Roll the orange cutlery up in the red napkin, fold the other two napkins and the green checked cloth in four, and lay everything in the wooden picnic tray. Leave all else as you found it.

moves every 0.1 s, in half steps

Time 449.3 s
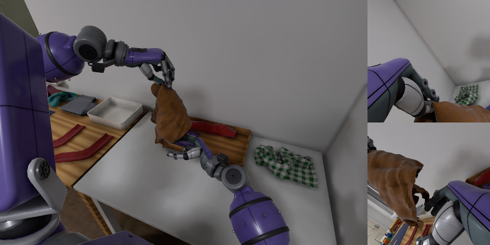C536 R485607363402509516516500599050t515515624i524580625m506579625r490540567e542618259 L483559381546588509413547484000t511463625i525455624m504451626r490456555e370553371

hold
hold
R499498498
R497498499
R496498500
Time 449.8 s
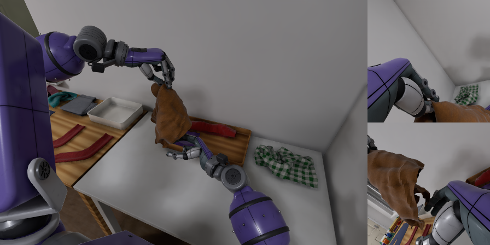C536 R484607363402509516516500599050t515515624i524580625m506579625r490540567e542618259 L483559381546588509413547484000t511463625i525455624m504451626r490456555e370553371

R493498499
R491496499
R491496499
R490496498
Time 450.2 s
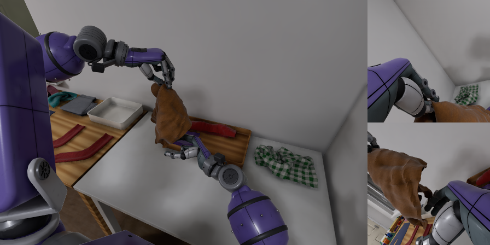C536 R483606362402509516516500599050t515515624i524580625m506579625r490540567e542617259 L483559381546588509413547484000t511463625i525455624m504451626r490456555e370553371

R493498499
R496498500
R496498500
hold
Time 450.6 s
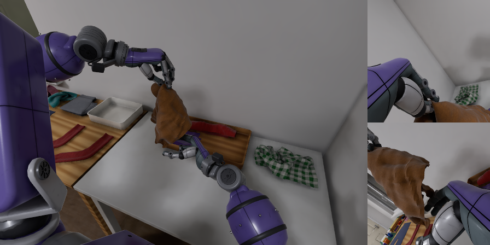C536 R481606362402509516516500599050t515515624i524580625m506579625r490540567e542617259 L483559381546588509413547484000t511463625i525455624m504451626r490456555e370553371

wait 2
Rt500505500i500495500m500495500
hold
Rt500505500i500495500m500495500
Rt500504500i500495500m500495500
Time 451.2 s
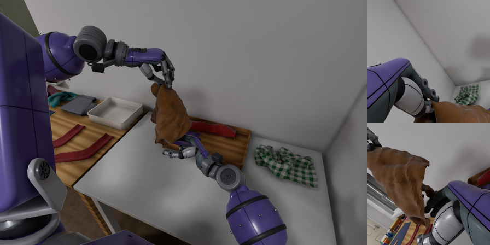C536 R481606362402509516516500599042t515519624i524575625m506575625r490540567e542617259 L483559381546588509413547484000t511463625i525455624m504451626r490456555e370553371

Rt500504500i500495500m500495500
Rt500504500i500495500m500495500
Rt500504500i500495500m500495500
Rt500504500i500495500m500495500
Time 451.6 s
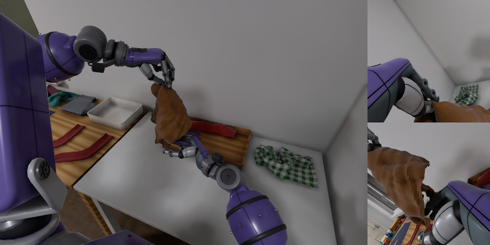C536 R481606362402509516516500599030t515524624i524568625m506568625r490540567e542617259 L483559381546588509413547484000t511463625i525455624m504451626r490456555e370553371

Rt500504500i500495500m500495500
Rt500505500i500495500m500495500
Rt500505500i500495500m500495500
Rt500505500i500494500m500495500
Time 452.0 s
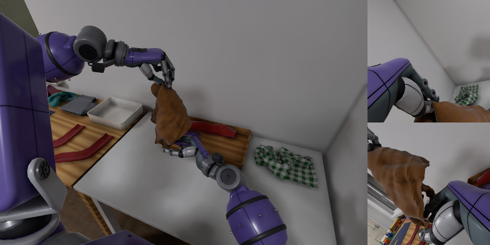C536 R481606362402509516516500599018t515529625i524562626m506562625r490540567e542617259 L483559381546588509413547484000t511463625i525455624m504451626r490456555e370553371

Rt500505500i500494500m500495500
Rt499505500i500494500m500495500
Rt499505500i500494500m500495500
Rt500505500i500494500m500495500
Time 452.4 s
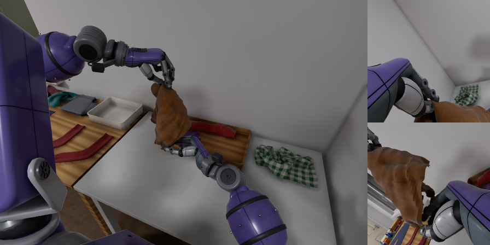C536 R481606362402509516516500599005t515535625i524555626m506555626r490540567e542617259 L483559381546588509413547484000t511463625i525455624m504451626r490456555e370553371

Rt500505500i500494499m500495500
Rt500505500i500493499m500495500
Rt500506500m500494500
Rt500507500
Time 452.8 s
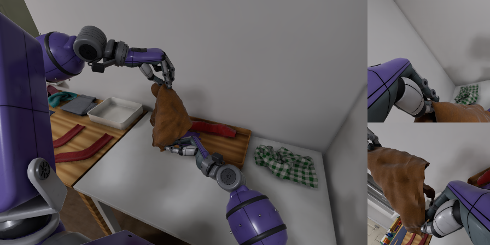C536 R481606362402509516516500599000t515539625i525549625m506550626r490540567e542617259 L483559381546588509413547484000t511463625i525455624m504451626r490456555e370553371

Rt500508499i499498499
Rt501508497i498497499m500496498r500500499
Rt502517495i497494498m499493496r500500497
Rt503523492i496491496m498490494
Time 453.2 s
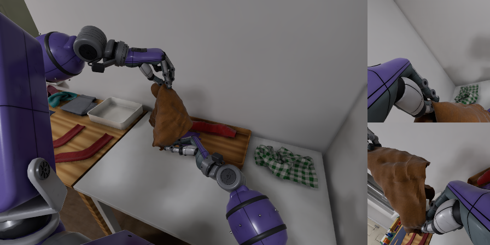C536 R481606362402509516516500599000t514540626i524548625m507548626r490540565e542617259 L483559381546588509413547484000t511463625i525455624m504451626r490456555e370553371

Rt503523492r500500497
Rr500500497
Rr500500497
Rr500500497
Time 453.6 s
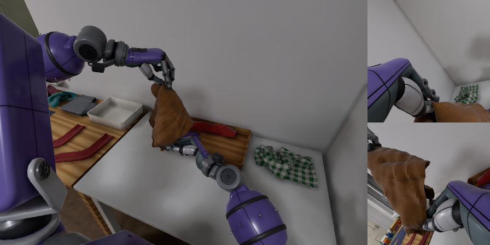C536 R481606362402509516516500599000t513543625i524549625m503546625r490540561e542617259 L483559381546588509413547484000t511463625i525455624m504451626r490456555e370553371

Rr500500497
hold
Rr500501497
hold
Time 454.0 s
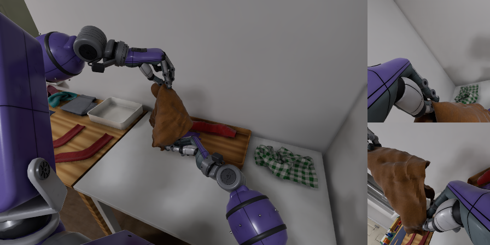C536 R481606362402509516516500599000t513543625i524549625m503546625r490541558e542617259 L483559381546588509413547484000t511463625i525455624m504451626r490456555e370553371

hold
Rr500501499
hold
Rr500502499
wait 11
R502498499 L498502501
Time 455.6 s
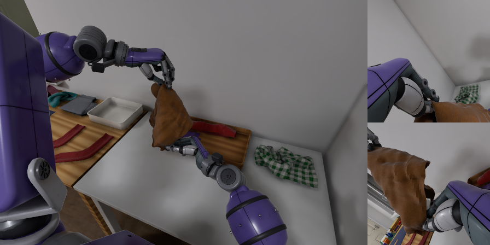C536 R481606362402509516516500599000t513543625i524549625m503546625r490544555e542617259 L483559381546588509413547484000t511463625i525455624m504451626r490456555e370553371

R506496498
R514492496499500498500 L498504501
R522486495498500496500 L498508501
R528482495498500494500 L496510502
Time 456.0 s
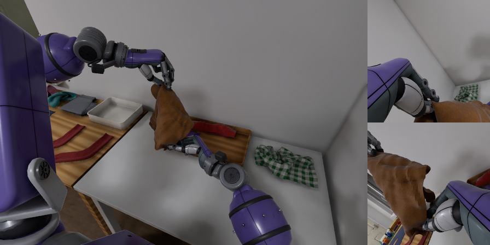C536 R484604361402510516516500599000t513544625i524549625m503546625r490544555e543615258 L483560381546588509413547484000t511463625i525455624m504451626r490456555e369553371

R532480493500500494500 L496512502
R534478492500500494500 L496514502
R536478492500500494500 L496514502
R537478491500500494500 L494514502
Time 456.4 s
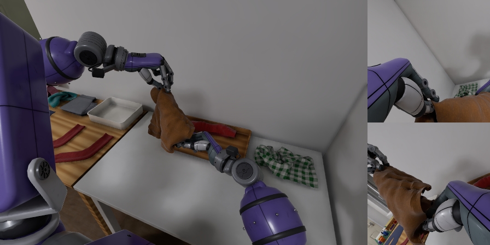C536 R491600360402515516516500599000t513544625i524550625m503546625r490544555e544611256 L482563381546588509413547484000t511463625i525455624m504451626r490456555e368555371

R537478491500500494500 L494514502
R536478492500500494500 L494512502
R536478492498500494500e506476493 L496512502
R536478493497500493500e507474495 L496514502
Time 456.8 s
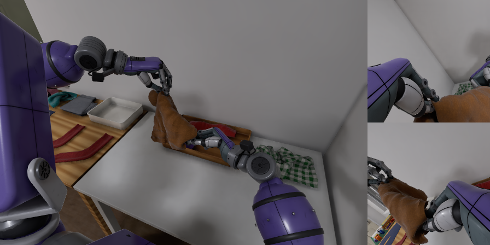C536 R499595358403520516517500599000t514544625i524550625m503546625r490544555e545607254 L481566382546588509413547484000t511463625i525455624m504451626r490456555e366556371

R534476494499500492500 L496514502
R533476495500500494500 L496516502
R528474495500500494500 L496516502
R522468500501500491500 L496516502
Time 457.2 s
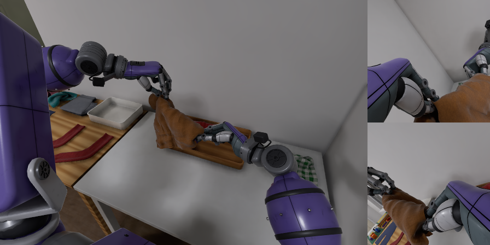C536 R506590356404525516517500599000t514544625i524550626m503546625r490544555e546603254 L480569382546588509413547484000t511463625i525455624m504451626r490456555e365558372

R515464505501500491500 L498518501498500501500
R508462508501500491500 L500522500499500503500
R504460509502500490500 L502524499
R502458510502500490500 L504524498501500502500
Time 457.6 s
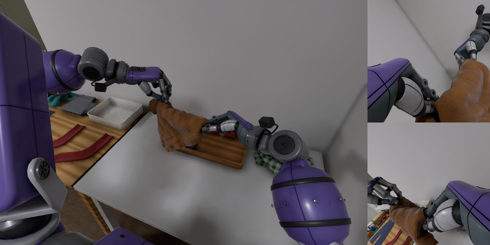C536 R509582358407532516516498599000t514544625i524550626m503546625r490544555e547601258 L480574382545589508413546484000t511463625i525455624m504451626r490456555e364559372

R500458511503500492500 L502524499499500503500e500500500
R500456511503500492500 L502524499
R500456511502500490500 L502524499
R500458511502502490500 L502524499499500503500
